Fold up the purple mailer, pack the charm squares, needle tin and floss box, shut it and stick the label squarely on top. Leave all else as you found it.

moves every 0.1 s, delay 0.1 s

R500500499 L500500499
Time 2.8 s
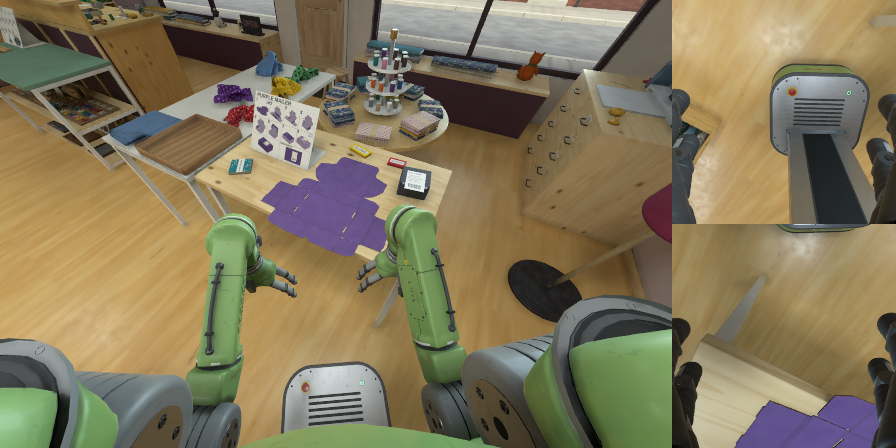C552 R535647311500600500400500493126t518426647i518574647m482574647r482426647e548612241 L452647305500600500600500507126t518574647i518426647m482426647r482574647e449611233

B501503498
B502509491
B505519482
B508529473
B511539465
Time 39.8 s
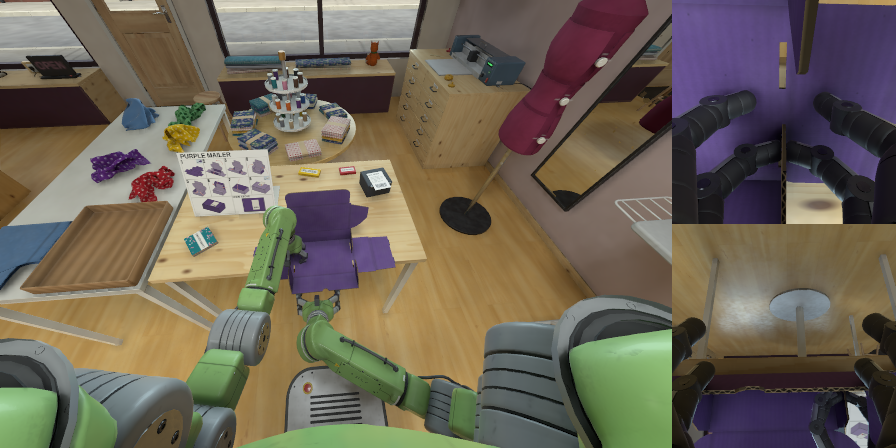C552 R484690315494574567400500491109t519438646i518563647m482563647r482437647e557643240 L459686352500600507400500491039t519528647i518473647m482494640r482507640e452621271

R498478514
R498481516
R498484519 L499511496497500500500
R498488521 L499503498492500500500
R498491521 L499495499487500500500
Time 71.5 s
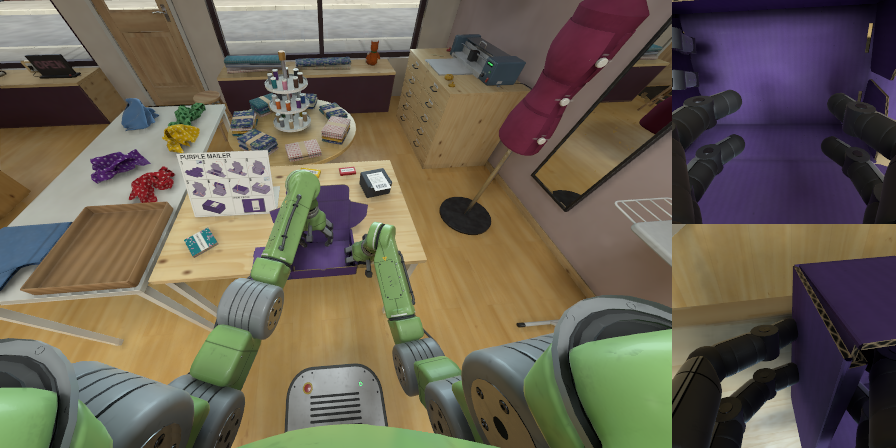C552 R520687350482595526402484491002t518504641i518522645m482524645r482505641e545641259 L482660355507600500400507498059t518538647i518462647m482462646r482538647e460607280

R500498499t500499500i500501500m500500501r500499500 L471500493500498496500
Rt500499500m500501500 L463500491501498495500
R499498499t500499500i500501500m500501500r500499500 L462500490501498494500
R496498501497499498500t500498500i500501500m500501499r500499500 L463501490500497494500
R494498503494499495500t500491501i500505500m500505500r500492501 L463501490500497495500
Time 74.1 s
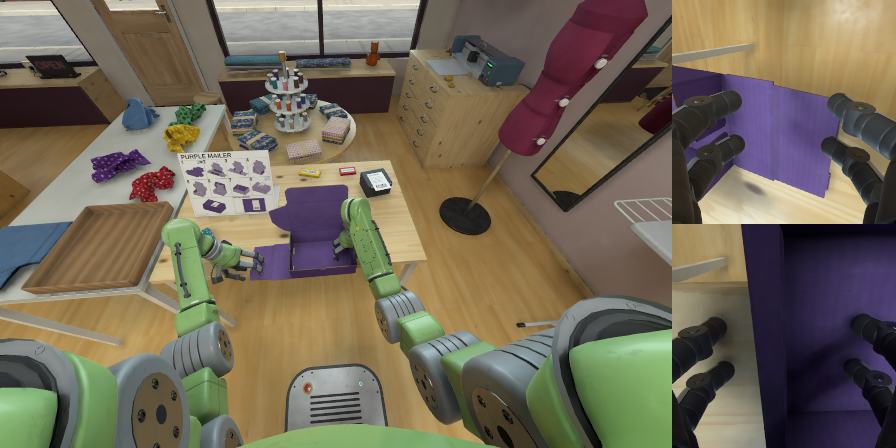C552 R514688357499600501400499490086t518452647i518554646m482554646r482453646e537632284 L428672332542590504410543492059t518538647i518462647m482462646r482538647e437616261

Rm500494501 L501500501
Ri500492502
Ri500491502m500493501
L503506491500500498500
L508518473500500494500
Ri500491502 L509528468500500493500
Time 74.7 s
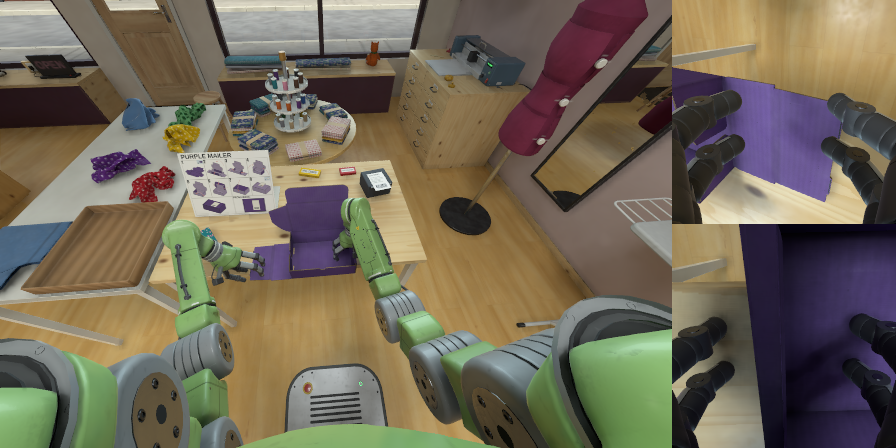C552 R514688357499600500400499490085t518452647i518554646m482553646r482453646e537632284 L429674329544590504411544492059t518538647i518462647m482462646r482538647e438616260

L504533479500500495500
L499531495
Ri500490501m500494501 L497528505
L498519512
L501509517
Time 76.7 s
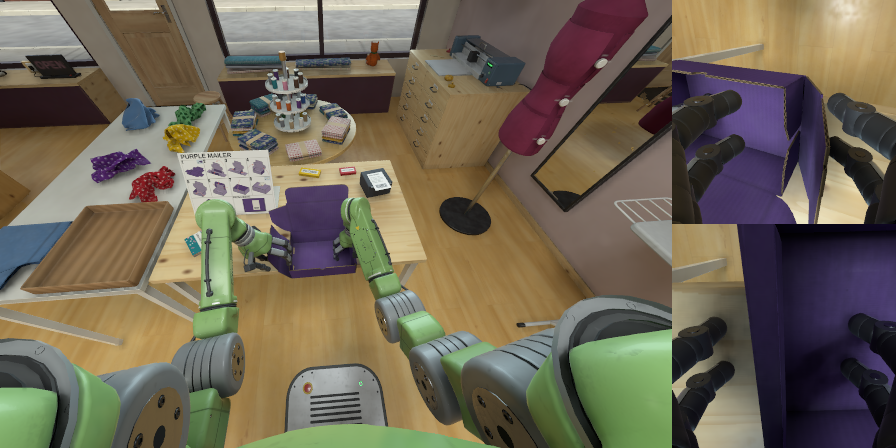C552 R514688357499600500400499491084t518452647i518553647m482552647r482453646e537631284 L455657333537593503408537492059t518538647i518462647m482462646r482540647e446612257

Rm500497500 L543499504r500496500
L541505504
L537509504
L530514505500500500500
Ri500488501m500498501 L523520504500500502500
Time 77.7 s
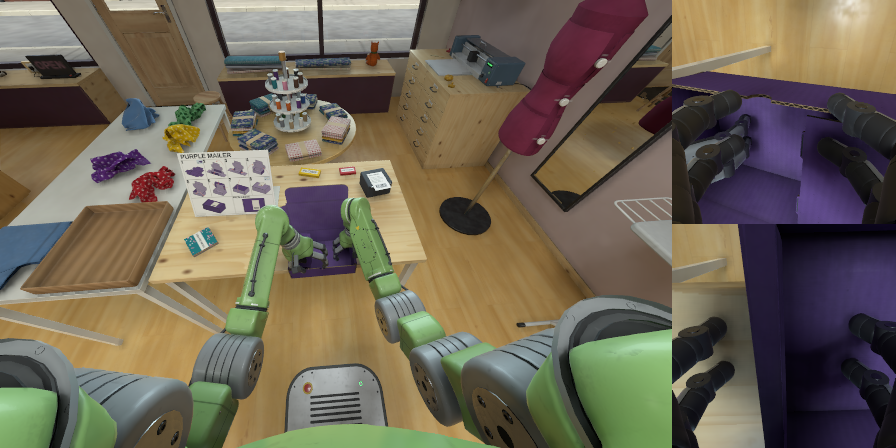C552 R514688357499600500400499491085t518452647i518553647m482552647r482453646e536631284 L480668336534594503406534492059t518538647i518462647m482462646r482534646e452618259

L500501500r500502501
Lr500503501
Ri500486501 Lr500504501
Rm500498501 Lr500505501
Lt500501500r500505501
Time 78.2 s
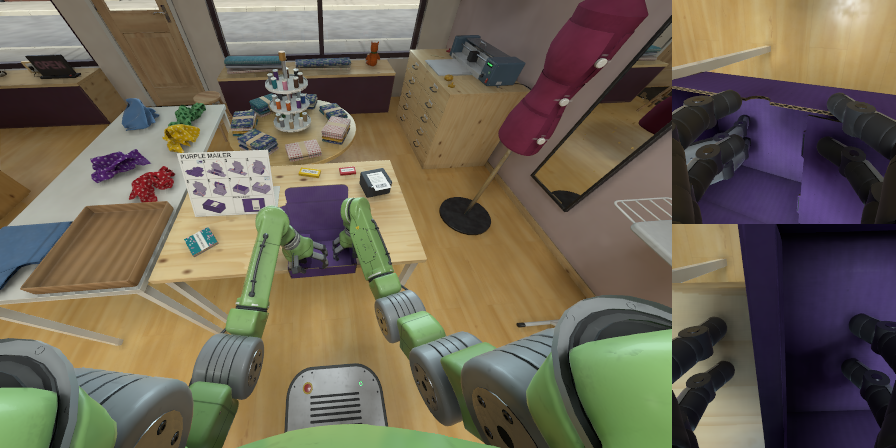C552 R514688357499600500400499491085t518452647i518553646m482552646r482453646e536631284 L480668336534594503406534492059t518538647i518462647m482462646r482534646e452618259

Lr500506501
hold
Ri500485501 Lr500505500
hold
hold
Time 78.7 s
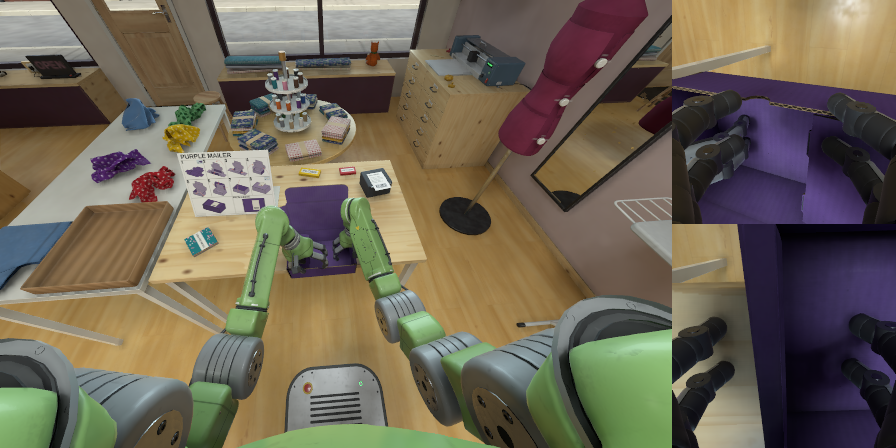C552 R514688357499600500400499491085t518452647i518553646m482552646r482453646e536631284 L480668336534594503406534492059t518538647i518462647m482462646r482539647e452618259

Rm500499501
Lr500502500
Ri500484501 L493492503
L479476507t501501500
L465467510r500502500
L456471511r500501500
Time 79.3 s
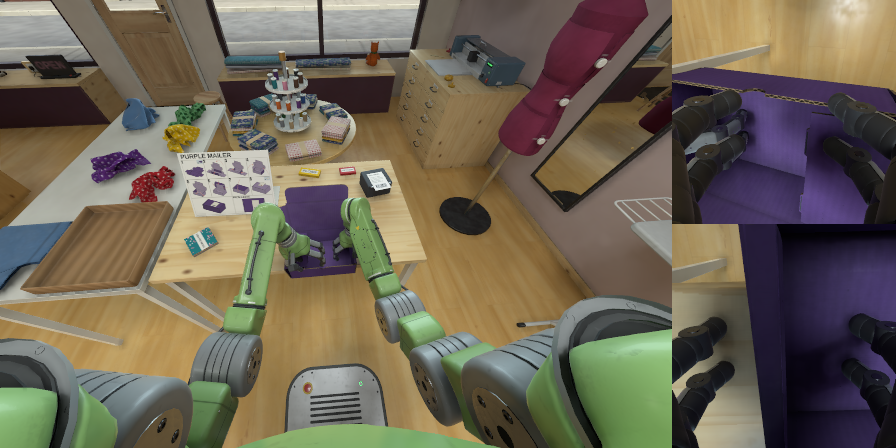C552 R514688357499600500400499491084t518452647i518553646m482553647r482453646e536631284 L476664337534594503406534492060t519538647i518462647m482462646r482539647e451617260

L450481510t499500500
Ri500484501 L446488509r500499500
L445494507r500498500
L445497505
Ri500484501 L445500504
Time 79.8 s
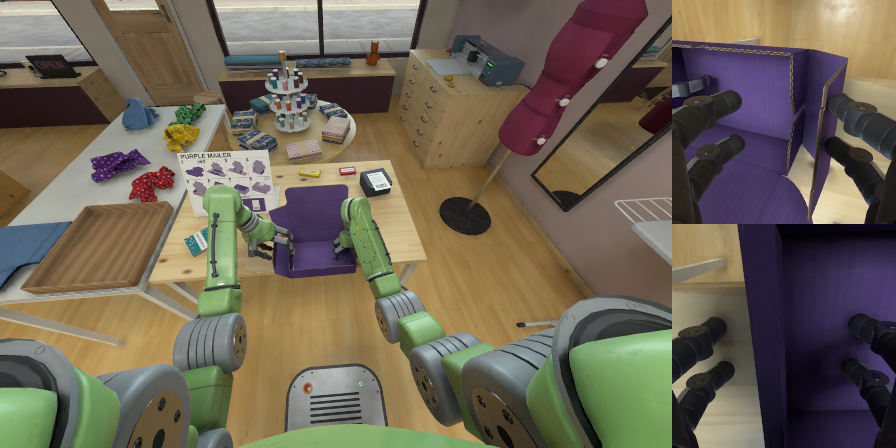C552 R514688357499600500400499491084t518452647i518553646m482552647r482453646e537631283 L451655342535594503407535492060t518539647i518462647m482462646r482540647e444610266

L445503504
L451510503
L462521502
Ri500484501e498500498 L478530502e491518505
Rm500500501 L496533502
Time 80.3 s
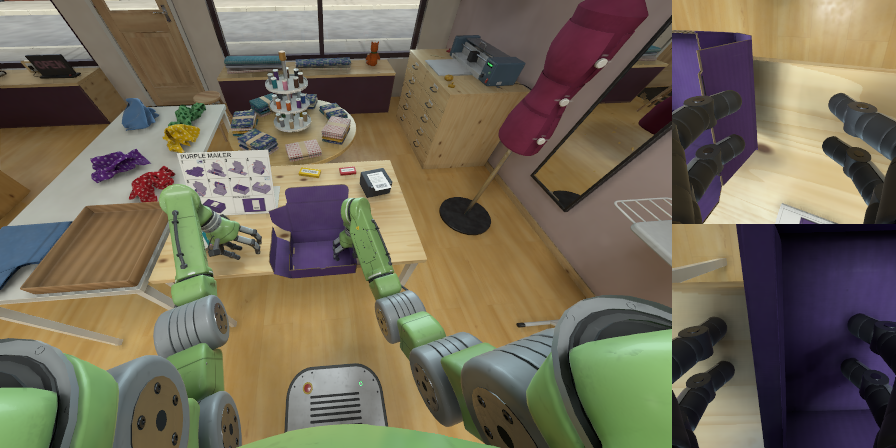C552 R514688357499600500400499491084t518452647i518553646m482552647r482453646e537631283 L425659343535594502407535492060t518539647i518462647m482462646r482539647e434609272

L512526501
L525514502
L531503503
L532497503
L531495503
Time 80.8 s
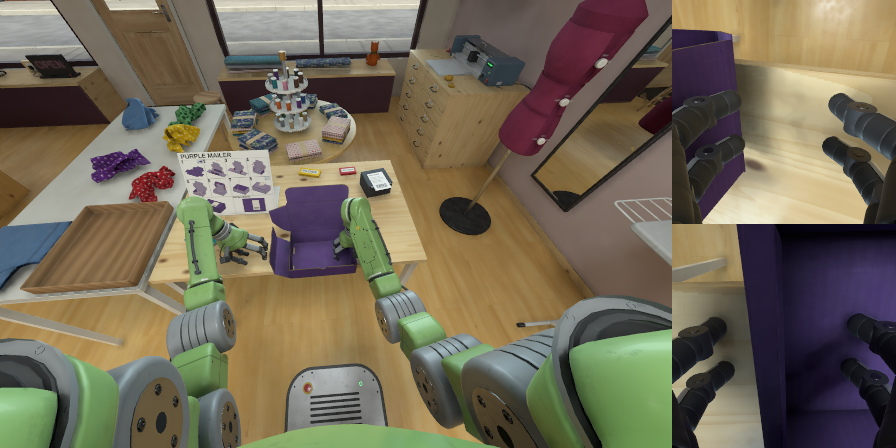C552 R514688357499600501400499491083t518452647i518552647m482552647r482453646e537631283 L432669344534594503406534492060t518539647i518462647m482462646r482539647e438616271

R504510498 L531495503500500501500
Rm500501500 L531495503500500502500
L532497503499500503500
L532499503499500505500
L531504503499500508500
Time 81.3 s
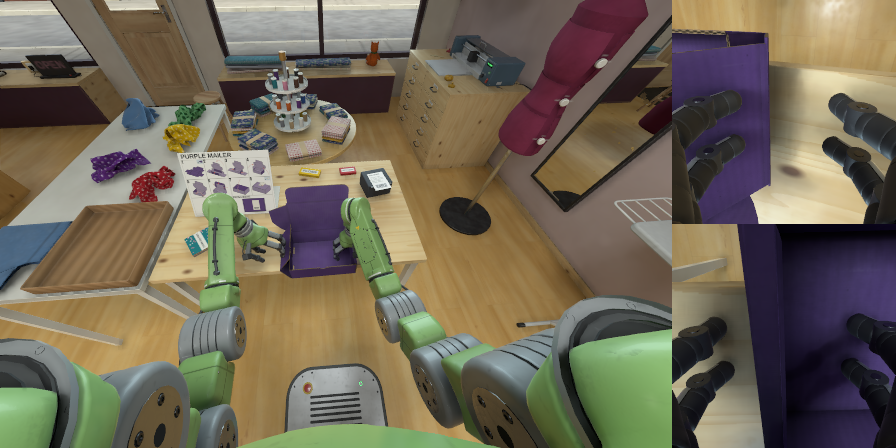C552 R514688357499600500400499491083t518452647i518552646m482552647r482453646e537631284 L446667346531595503405531492060t518539647i518462647m482462646r482539647e443616270

L528511502499500511500
L523519502499500513500
Ri500486501 L516524501499500514500
Ri500486502 L510529501499500513500
L506524500500500509500
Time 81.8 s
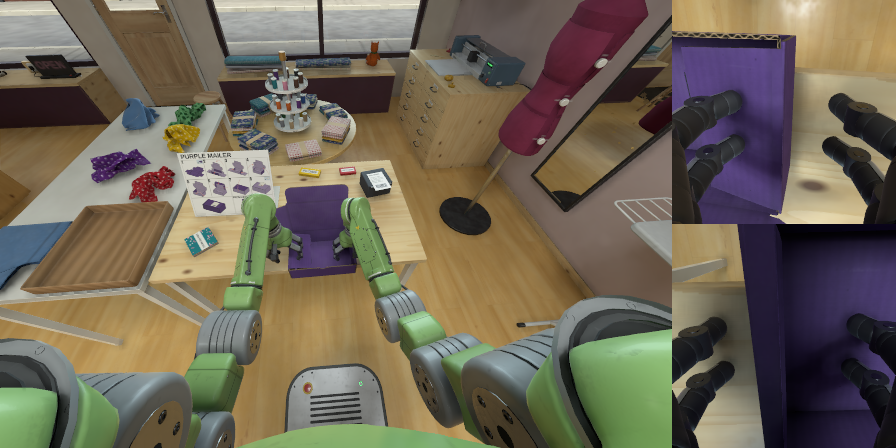C552 R514688357499600500400499491083t518452647i518552646m482552647r482453646e536631284 L457673347512599501401512491060t518539647i518462646m482462646r482539647e450618270

L502514500500500505500
hold
hold
hold
Lm500501500
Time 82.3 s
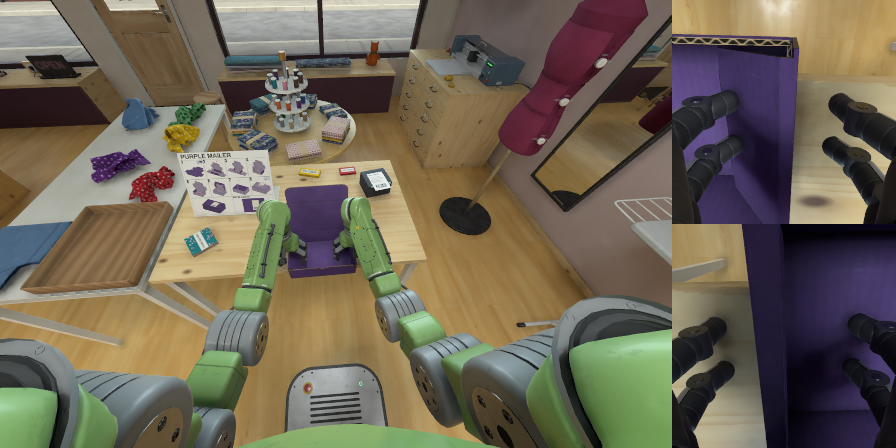C552 R514688357499600500400499491084t518452647i518553647m482553647r482453646e536631284 L458679347504600500400504491061t518539647i518461646m482461646r482539647e452620270

L500502500501500500500t500495500i500500501m500500501r500495500
L500503499503500499500i500500501
L500505498505500498500t500495500i500501500m500500501r500495500
L499505498506500498500t500495500i500501500m500501500r500495500
Ri500485501 L499505499506501498500t500495500r500495500
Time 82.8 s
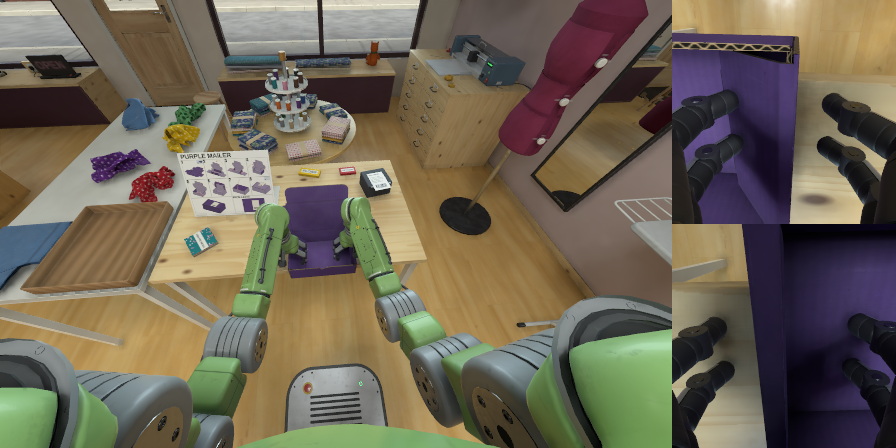C552 R514688357499600500400499491084t518452647i518553647m482553647r482453646e536631284 L459680347506600505401506491057t518533647i518461647m482461647r482534647e451622268

L500505499506501498500t500495500m500500499r500495500
Rm500499500 L500505499506500498500t500495500r500495500
L500505498506500498500t500495500r500495500
L500504499506501498500t500495500i500501500r500495500
L500505499506501498500t500495500i500501500r500495500
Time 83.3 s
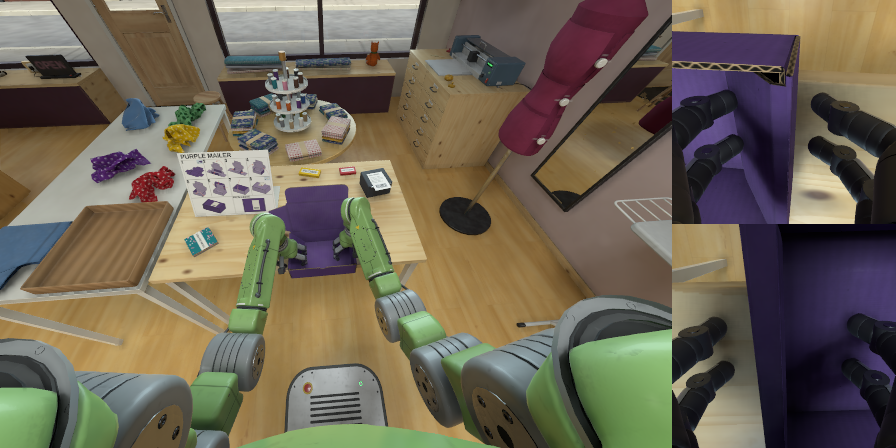C552 R514688357499600500400499491083t518453647i518552646m482553646r482453646e536631284 L459682347510598516401511493050t518525647i518460647m482461646r482526647e450625261

L500505499506500498500t500495500i500501500r500495500
L499505498506500498500t500495500i500501500r500495500
L499504498506501498500t500495500i500501500r500495500
Rm500500501 L500504499506501498500t500495500i500501500r500495500
L501504499504500498500t500495500i500501500r500495500
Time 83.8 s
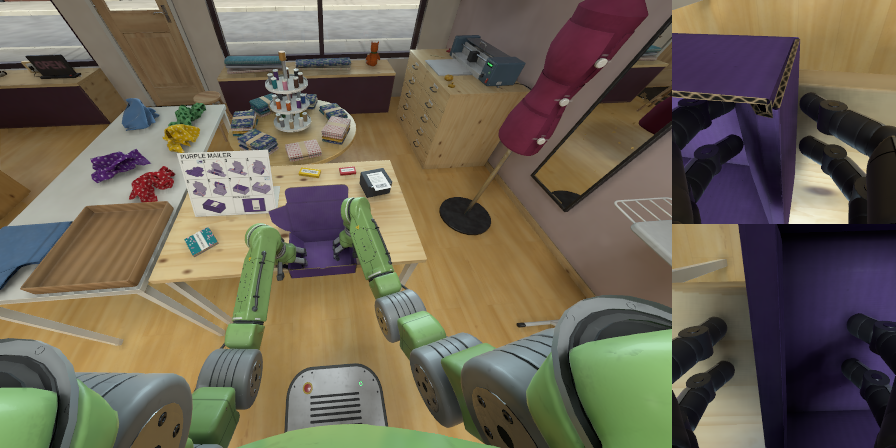C552 R514688357499600500400499491083t518453647i518552646m482552646r482453646e536631284 L459684346514596526401516495043t518517647i518458647m482461646r482519647e450628254

L500503500502500499500t500495500i500501500r500495500
Lt501500500r500495500
Li500501500r500495500
L500501500t500493498i500509500m500509500r500492497
Ri500486501 L499501500t500480491i500529495m500528494r500475487
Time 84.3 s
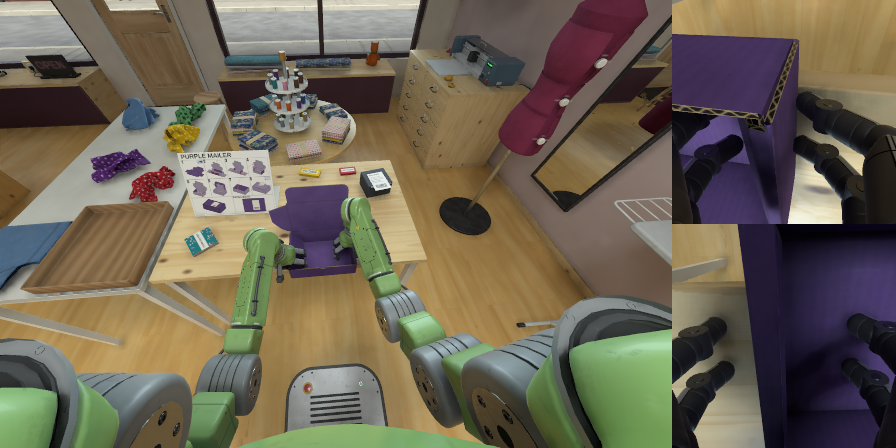C552 R514688357499600500400499491083t518452647i518552647m482552647r482453646e537631284 L459685346515595528402517496041t519514647i518458646m482462646r482514647e450629252

L498501500t500470483i500546485m500544484r500461474
L499499500t500471481i500544482m500542481r500460470
Ri500489501m500502500 L499498500t500475484i500536485m500535484r500464473
Ri500490502 L499497501t500478486i500528488m500530486r500466475
Ri500492502m500503500 L498496501t500478488i500527489m500530486r500467477
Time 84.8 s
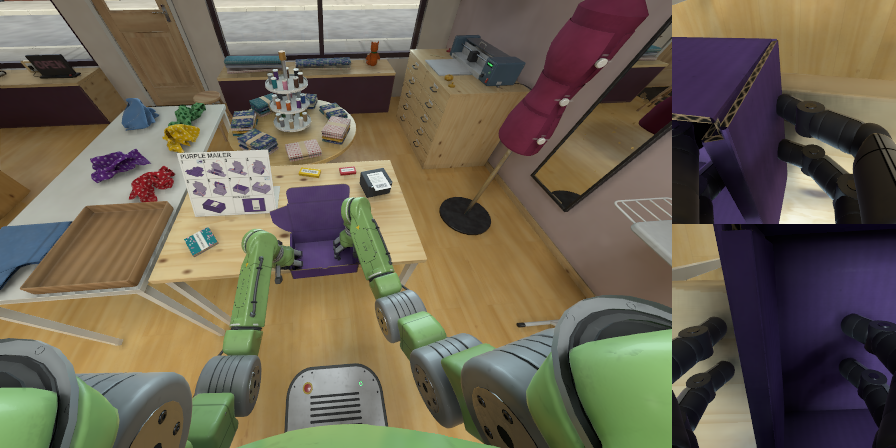C552 R514687357499600500400499491079t518452647i518548646m482551647r482453646e537631284 L457686346515595528402517496003t519500641i518481642m482482642r482501641e449629251

Ri500493502m500503500 L497496500i500527488
Ri500494502m500503500 L497497500
Rm500503500 L497498500t500480486i500530486m500533483
Ri500495502m500503500 L497498500
Rm500503500
Ri500495502
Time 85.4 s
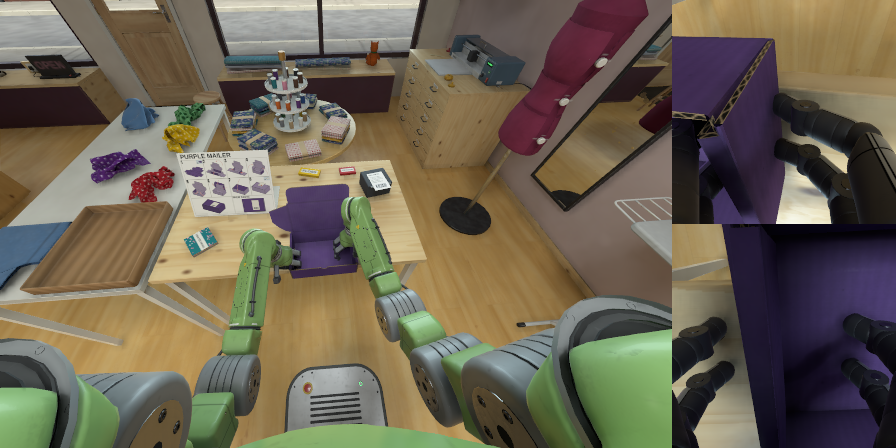C552 R514687357499600500400499491081t518452647i518550647m482553647r482453646e536630284 L456686346515595528402517496003t519498642i518479644m482480644r482499642e449629251

Ri500496502
Rm500500499
Ri500497502m500499500 Lt500486490i500523490m500527487r500477484
Rm500497500 Lt500491494i500516494m500520492r500484490
Ri500498501m500496500 Lt500494497i500511497m500515495r500488494
Rm500495500 Lt500496498i500507498m500511496r500491495
Ri500498501m500496500 Lt500497498i500505498m500509497r500493496
Ri500499502m500496500 Lt500498498i500504498m500508497r500493496
Rm500495500 Lt500499499i500503499m500507498r500495497
R502498496501500497500t500504499i500493500m500494500r500506500 Lt499500500i500502499m500506498r500496498
R502477496502500498500t500509499i500488500m500490500r500511500 Lm500506498r500497498
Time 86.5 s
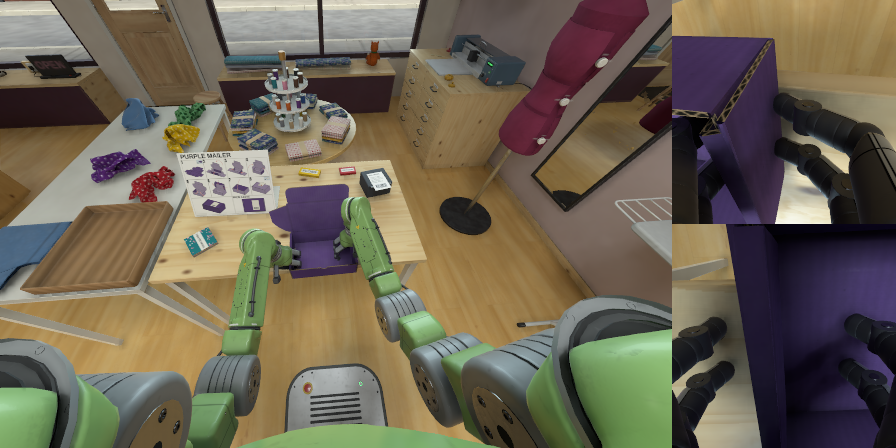C552 R514688357499600500400499491082t518452647i518550646m482549646r482453646e536631284 L456685346515595528402517496006t519500643i518477644m482478645r482500644e449629251

R501456498504500500500t500510500i500489500m500487500r500512500 Lt500500501i500501500r500498499
R500444498504500502500t500509500i500489500m500488500r500512500 Lm500505498
R492450498502500503500t500511500i500488500m500488500r500512500
R478461500501500503500t500511500i500488500m500488500r500511500 L500499498t500496500i500505499m500508498r500494499
R463476502500499503500t500506500i500494500m500495500r500505500
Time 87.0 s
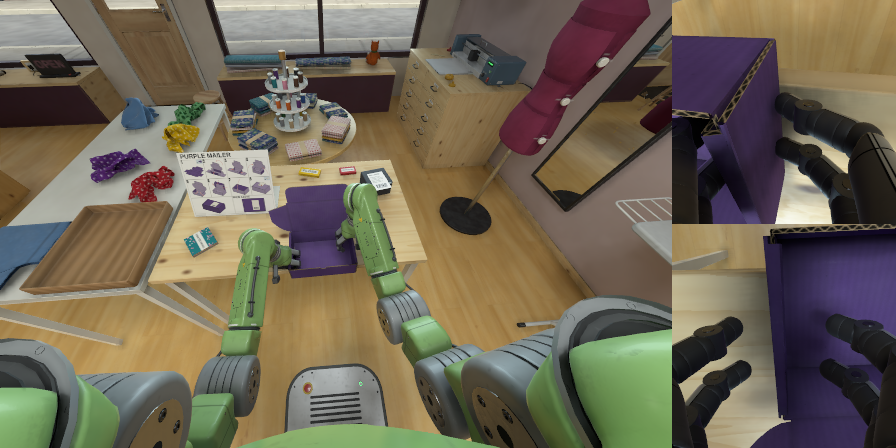C552 R512666356496600505400497491049t518468646i518533647m482532646r482470647e535626283 L456685345515595528402517496007t519500644i518477645m482478644r482501644e449629251

R452489503500499504500t500505500i500495500m500495500r500504500 Lt500496499
R447498503499500504500t500503499i500494499m500495499r500505499 Lm500509497
R446500502499500504500t500513496i500481494m500481494r500519494 Lr500494497
R446499501499500504500t500501500i500497500m500498500r500503500
R446499501500500504500i500503501m500504501r500495501
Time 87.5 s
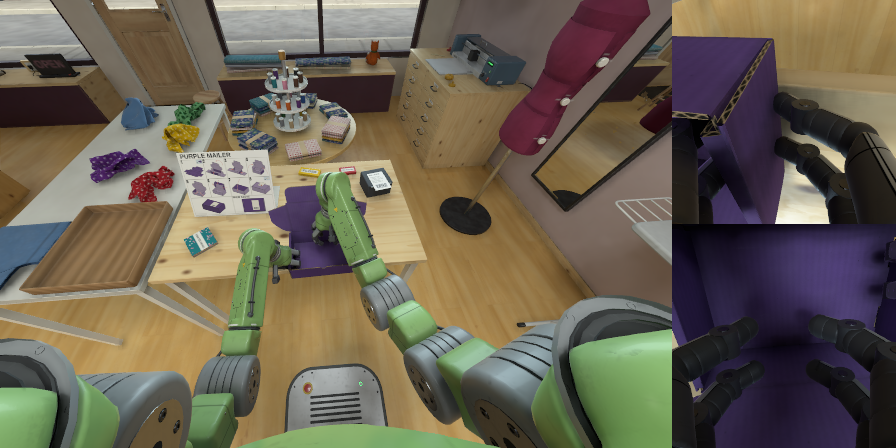C552 R490663357491600503401492490028t518477645i518522645m482521645r482480645e527622288 L456685345515595528402517496006t519499645i518477645m482478645r482500645e449629250

R450502501500500504500m500509503r500490503
R456508501500500504500
R469509500 Lr500495498
R486505499
R497501499
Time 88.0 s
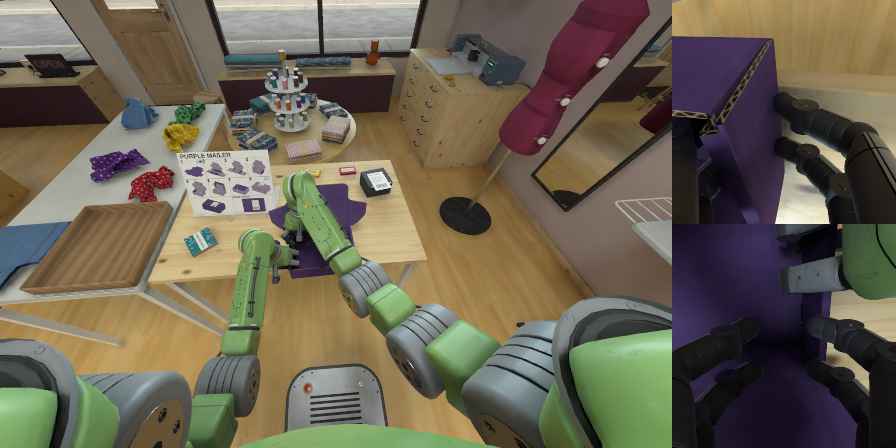C552 R466665358487599502401487490033t518475646i518525646m482525646r482475647e516617293 L456685345515595528402517496006t519499645i518477645m482478645r482500645e449629250

hold
hold
R500505500500499501500 Lt500498499
R498511501500498501500
R499513501
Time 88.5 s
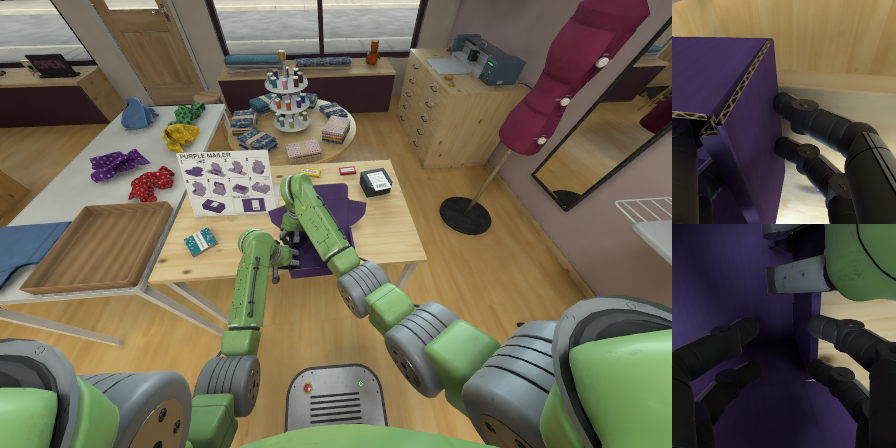C552 R465666359486599502401486490033t518475646i518525646m482525646r482475647e515617293 L456685345515595528402517496006t519499645i518477645m482478645r482500645e449629250

R500511500
R503510500 L501501499
R506514499 L501502499
R507518499i500500502 L501503499
R507522499 L500504500
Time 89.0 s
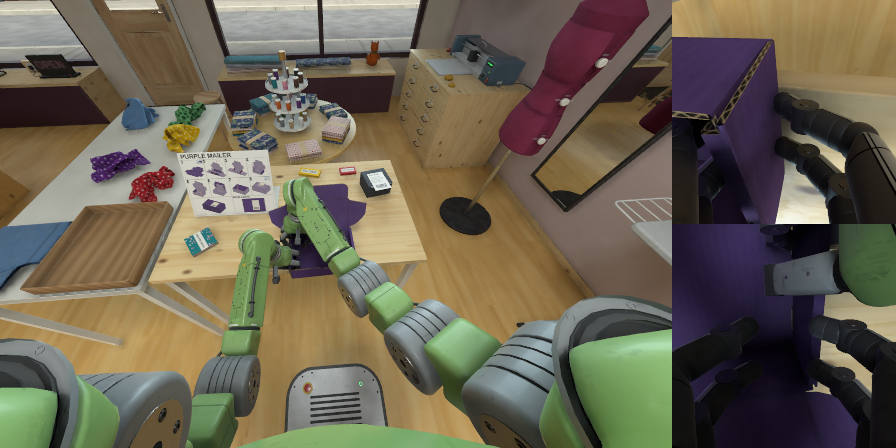C552 R464670360484599502402484489034t518475646i518525645m482525646r482475647e516618294 L456686346515595529402517496006t519499645i518477645m482478645r482500645e449629251

R507523499i500499503 L500504500
Rm500499501
Ri500498504m500498501
Ri500497504
R505519499m500497501
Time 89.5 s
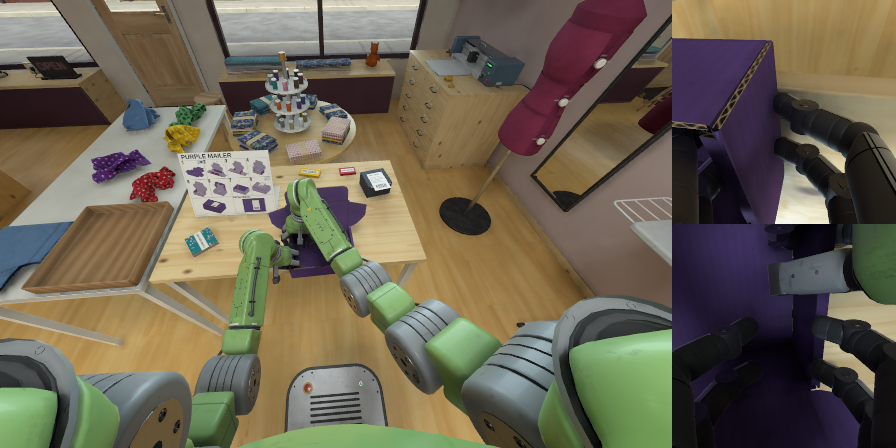C552 R464671361481598502402481488035t518475646i518527645m482527646r482475647e516619296 L455686347515595529402517496006t518499644i518477645m482478645r482499645e449630253

R503509498501500495500i500497504m500497501
R502496498i500496504
R510482498
R522471499501500496500i500495501m500500499 L501502499
R538475499501500496500i500499498
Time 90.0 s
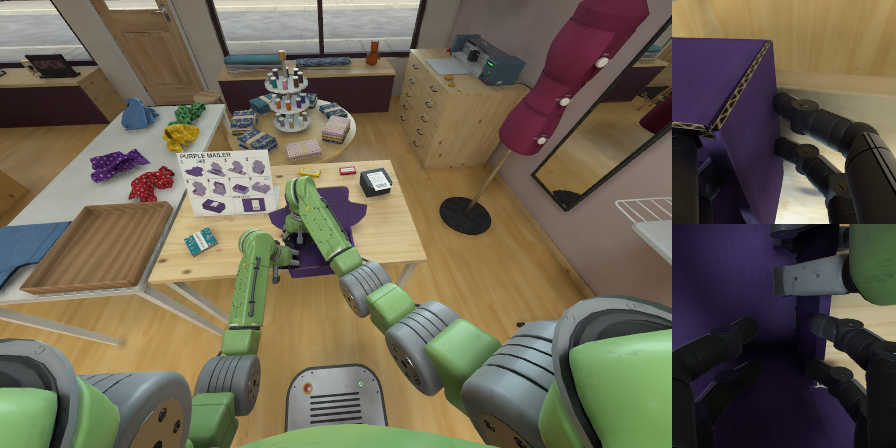C552 R467668359484599501402484488033t518475646i518525649m482524647r482475647e517618293 L456686346515595528402517496006t519499644i518477645m482478645r482499644e449629251

R550489498501500495500i500501498m500501500
R556499499501501495500i500502498
R556501500500501495500
R556501500500500495500
R556501499500500495500
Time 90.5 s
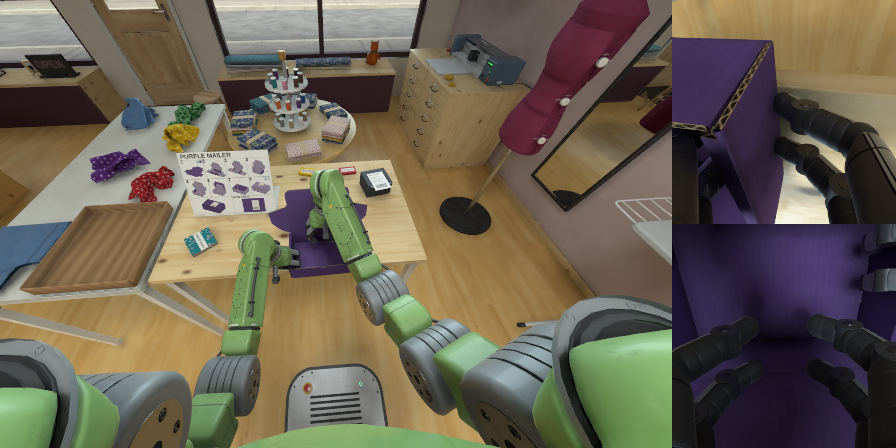C552 R490662359490599503401491489033t518475646i518525647m482525647r482475647e527622290 L455686346515595529402517496006t518499645i518477645m482478645r482499645e449629251

R556501499500500495500
R555502499500500495500
R545509500500500496500
R531516500500500497500
R516518500
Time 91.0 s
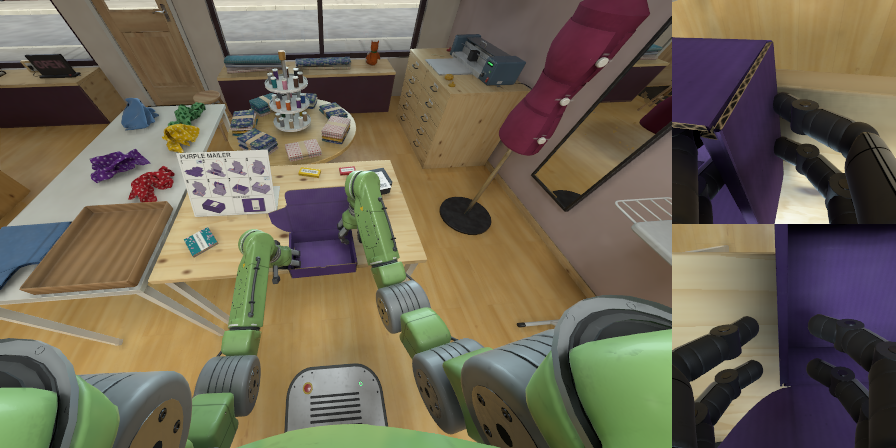C552 R517664360497600504401498488033t518475646i518525647m482525647r482475647e537625286 L455686346515595529402517496006t518499645i518477645m482478645r482499645e449629251

R506517499
R499515499
R498515499
R499515499m500501500
Ri500504503m500503501 Li499506498
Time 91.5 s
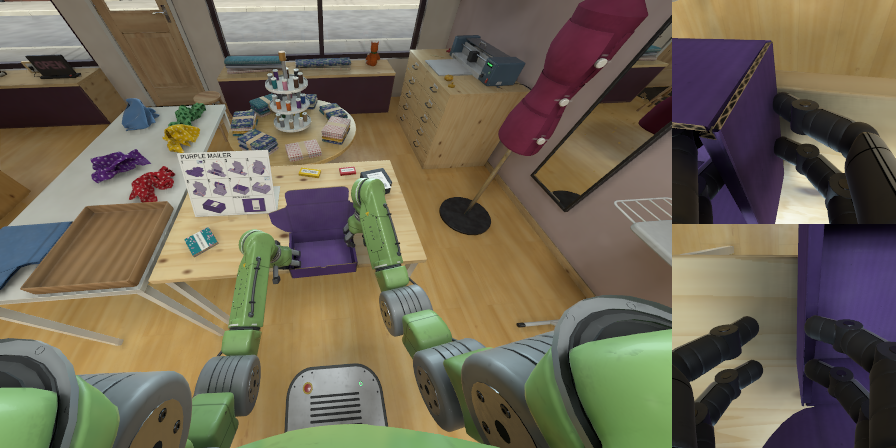C552 R520670361498600504401498488030t518475646i518521644m482523646r482475647e538627286 L456686346515595529402517496006t518499645i518477645m482478645r482499645e449630252

Ri500506504 Li499506498
Ri500508505m500505502 Li499506498
R503511499t500496500i500512505m500510502r500496500 Li500504499m500507498r500496499
R503504499t500491500i500520505m500517502r500491500 Lt500499500i500501500m500503500r500499500
R503493498t500486500i500529504m500525502r500486500 Lt500501500i500499500m500499500r500501500
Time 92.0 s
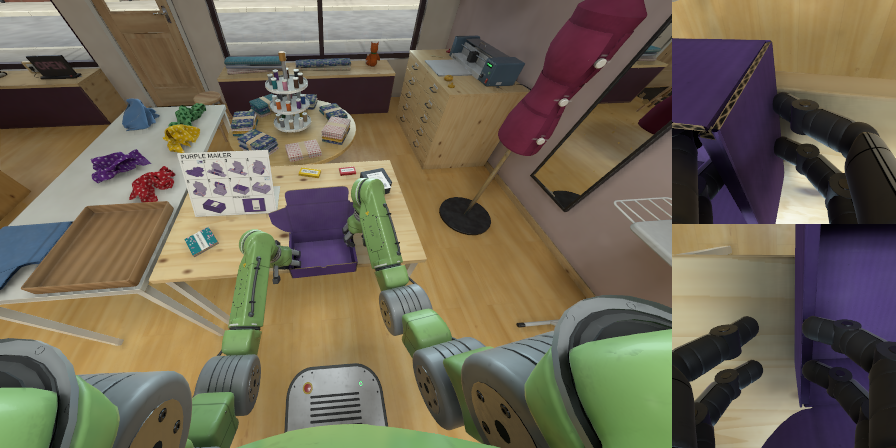C552 R520670361497600504401498488030t518474646i518521644m482522645r482475647e538627287 L456686346515595529402517496006t518499645i518477645m482478645r482499645e449630252

R497476493501500499500t500486500i500534502m500521500r500485500 L503500500500499500500t500502500i500499500m500499500
R491461489503500499500i500520500m500508500 L505496500t500503500i500498500m500498500r500502500
R491468489i500500499m500500499 L506485499499498501500t500503500i500498500m500498500r500503500
Ri500491499m500497500 L505475498498498502500t500508500i500494500m500494500r500508500
L502464498495498503500t500519501i500488501m500488501r500520501
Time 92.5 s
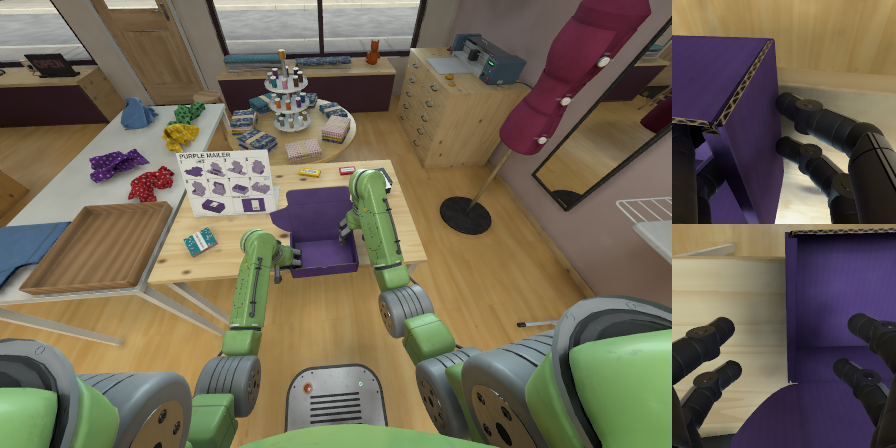C552 R518659357499600506401499488078t518458646i518552647m482545647r482458647e537624283 L457684345514595528402517494012t518502645i518474645m482475645r482502645e449629250

L498457498492499504500t500524501i500483501m500483501r500525501
Ri500498500 L494453497491499505500t500525501i500480501m500480501r500526501
L493456495491499505500t500521501i500480501m500480501r500523501e501479521
L495471495493499503500t500516500i500484500m500484500r500517500e501487516
Lt500510500i500492500m500492500e500494509
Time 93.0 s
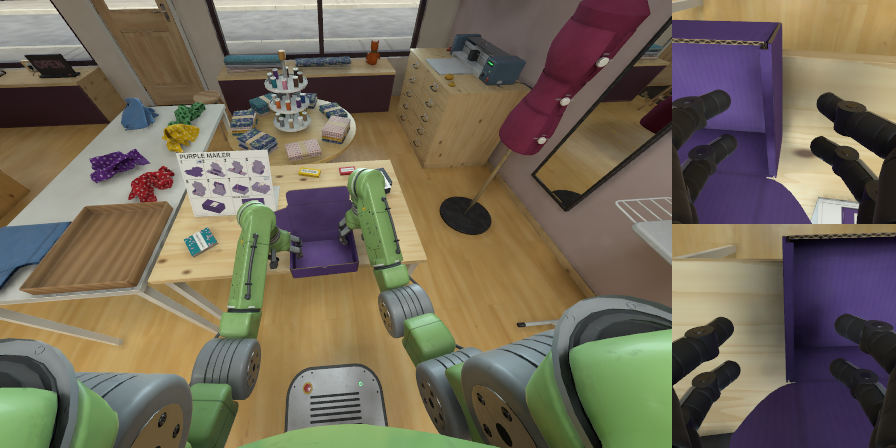C552 R518659357499600505401499488070t518457646i518543646m482543647r482457647e537624283 L455664344507598517401509490066t518533646i518451647m482452647r482532646e450620257

Li500499500m500499499r500505500
R500499499 Li500503499m500502499
Li500504500m500504500
Li500504500m500504500
Li500504500m500505500
L500500498i500505500m500505500
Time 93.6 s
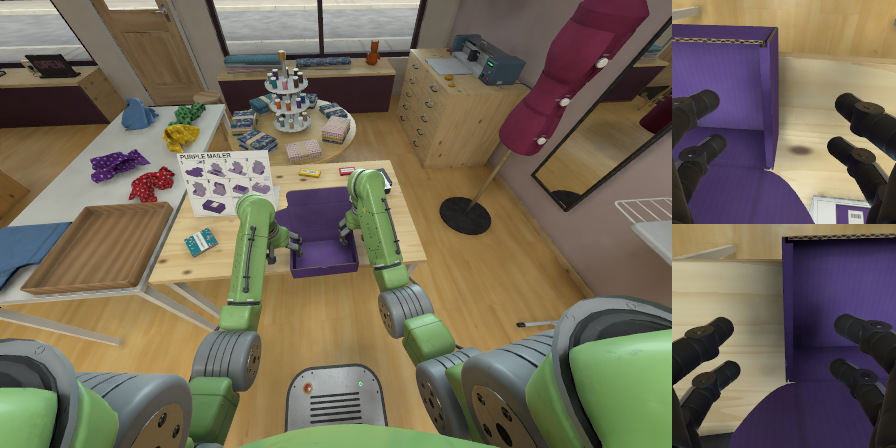C552 R518659357499600506401499488069t518457646i518543646m482543647r482457647e537624283 L455661343506599514401507489080t518543646i518447647m482448647r482543647e450619260

Li500505500m500505500
Li500505500m500504500
L500499499i500505500m500504500
Li500504500m500503500
R498500491501501500500 L491499494500501501500
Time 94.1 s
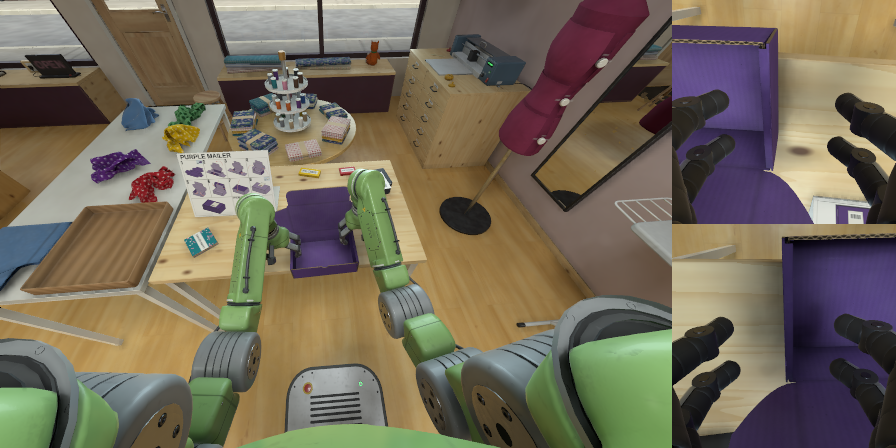C552 R518659357499600506401499488069t518457646i518543646m482543647r482457647e537624283 L455661343506599514401507489073t518543646i518454646m482455646r482543647e450619259

R495500476501502500500 L474498484499501502500
R492501464502502500500 L460496476499501503500
R490500460502502500500 L455496473498502504500
R490501460502502500500 L455496473498502504500
R490501462502502500500 L456497474498502504500
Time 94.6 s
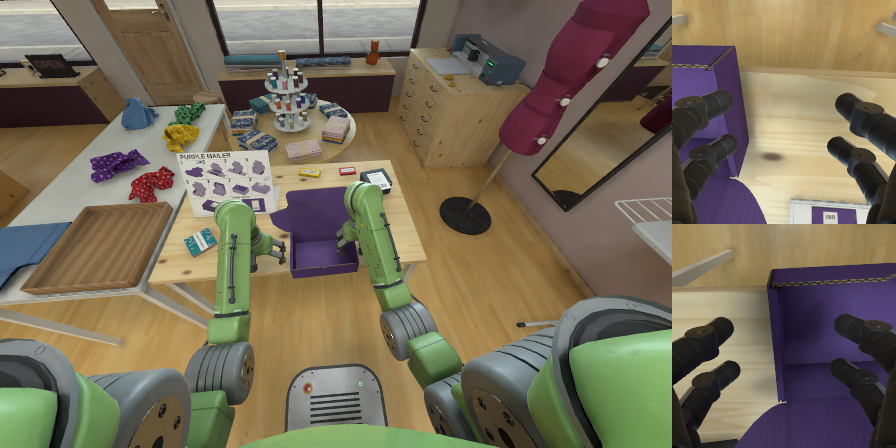C552 R515659345499600508400500491069t518457646i518543646m482543647r482457647e538628272 L441660335503599513400504491071t518543646i518456646m482456646r482543647e448620253

R493502471501502500500 L466498480
R496501485 L482499490
R500500496 L496499497499500501500
hold
L501500500
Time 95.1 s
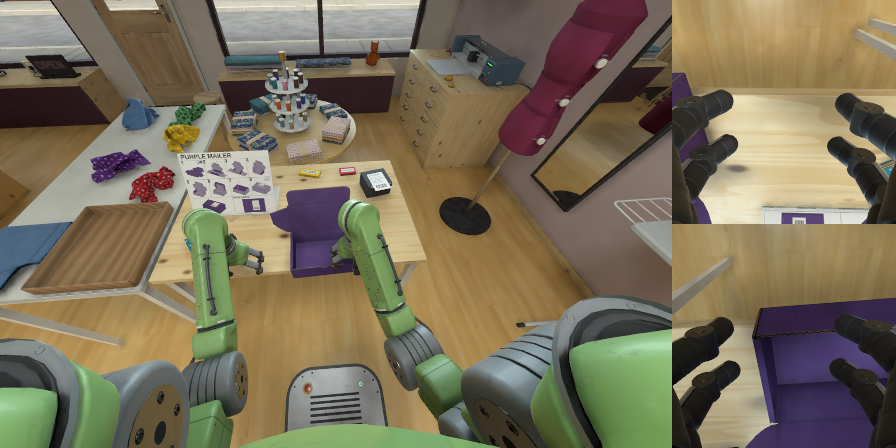C552 R512660334499599510400500494069t518457646i518543646m482543647r482457647e540630263 L427659328500599511400500493071t518543646i518456646m482456646r482543647e446620250

hold
R500499498
B505507500
B513520502
B523534503
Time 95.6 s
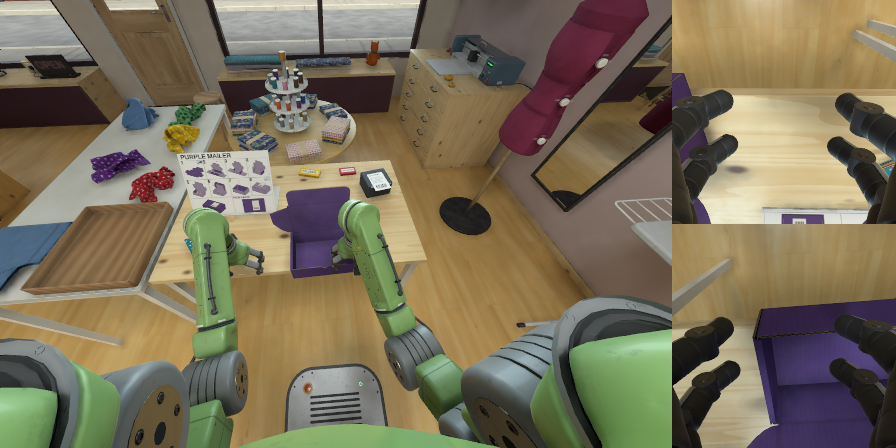C552 R511659334499599510400499494069t518457646i518543646m482543647r482457647e536630265 L426659328499599511400500493071t518543646i518456646m482456646r482543647e443620252

B529543504
B531547505
B529545505
B524537504
B516524502
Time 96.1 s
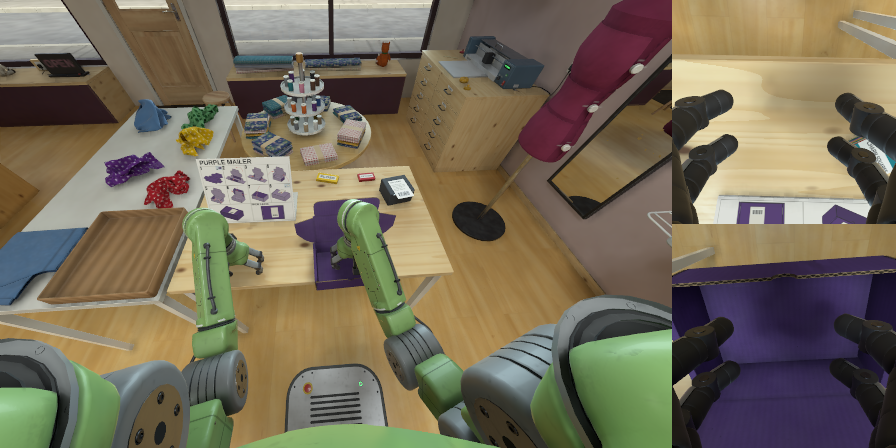C553 R513660333499600510400500494069t518457646i518543646m482543647r482457647e541630262 L428660327500599510400501493071t518543646i518456646m482456646r482543647e448620249

B507510501
hold
hold
hold
hold
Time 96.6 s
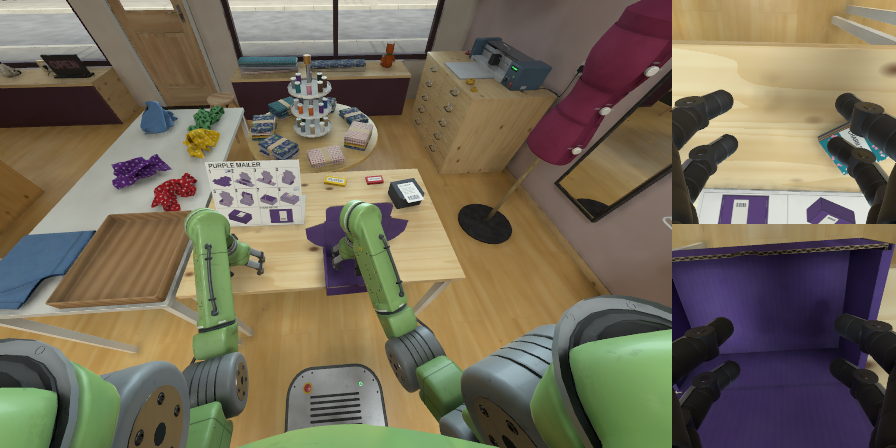C552 R512659333499599510400499494069t518457646i518543646m482543647r482457647e539630263 L428659328499599511400500493071t518543646i518456646m482456646r482543647e446620250

hold
hold
hold
hold
hold
